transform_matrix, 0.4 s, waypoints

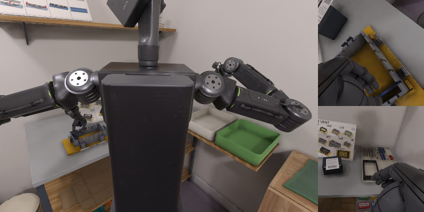R 324 -268 325, -11 51 -85, 98 18 -2, 81, tips 13 -10 103, 18 89 104, 3 90 105, -11 90 102, -24 88 86. L 307 380 88, -20 36 -91, -62 68 40, 11, tips 13 -27 105, 20 -51 106, 6 -51 106, -8 -34 55, -18 -33 50. Base. Camera -463 4 578, 91 -8 -40, -7 -100 4
right matrix: -0.144 0.983 -0.110 0.324 0.840 0.180 0.512 -0.268 0.523 -0.018 -0.852 0.325; gripper: 0.081; thumb: 0.013 -0.010 0.103; index: 0.018 0.089 0.104; middle: 0.003 0.090 0.105; ring: -0.011 0.090 0.102; little: -0.024 0.088 0.086
left matrix: -0.762 -0.616 -0.200 0.307 -0.642 0.678 0.359 0.380 -0.085 0.402 -0.912 0.088; gripper: 0.011; thumb: 0.013 -0.027 0.105; index: 0.020 -0.051 0.106; middle: 0.006 -0.051 0.106; ring: -0.008 -0.034 0.055; little: -0.018 -0.033 0.050
base: 0.000 0.000 0.000

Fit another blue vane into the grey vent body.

right matrix: -0.143 0.983 -0.111 0.324 0.840 0.180 0.513 -0.268 0.524 -0.019 -0.852 0.325
left matrix: -0.741 -0.654 -0.150 0.349 -0.666 0.686 0.294 0.400 -0.089 0.318 -0.944 0.123; gripper: 0.012; thumb: 0.012 -0.027 0.105; middle: 0.006 -0.051 0.105
